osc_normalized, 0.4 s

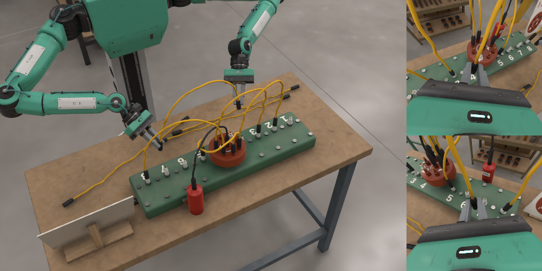R 638 -111 182, 69 41 -59, 56 -83 7, 15. L 635 222 237, 68 -41 -61, -56 -83 -6, 15. Base. Camera 1676 -382 1320, -63 27 -72, 44 89 -5

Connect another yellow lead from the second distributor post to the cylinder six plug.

[0.134, 0.269, -0.046, 0.108, -0.060, -0.062, 1.00, 0.233, -0.116, -0.041, -0.105, -0.061, 0.063, 1.00, 0.000, 0.000, 0.000]
